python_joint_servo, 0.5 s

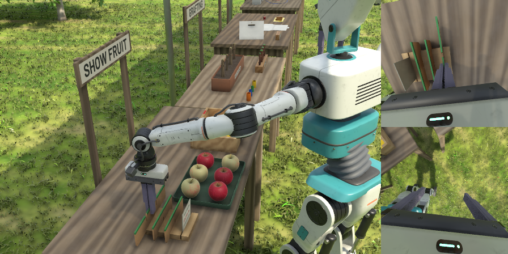R joints -10 132 27 103 -47 92 -152, 377 -341 326, 0 0 -100, 0 -100 0, 128. L joints 65 106 -85 64 105 -76 -96, 182 764 59, -1 0 -100, 78 62 0, 3. Torso joints 380. Base. Camera -846 1275 926, 74 -50 -45, -57 -82 -4
right.servo_j([-0.175, 2.299, 0.478, 1.793, -0.823, 1.606, -2.660])
right.gripper.move(0.128)
left.servo_j([1.136, 1.858, -1.487, 1.109, 1.826, -1.331, -1.670])
left.gripper.move(0.003)
torso.move(0.380)
base.move(0.000, 0.000, 0.000)

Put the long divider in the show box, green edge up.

left.servo_j([1.160, 1.918, -1.232, 1.268, 1.711, -1.566, -1.524])
left.gripper.move(0.000)
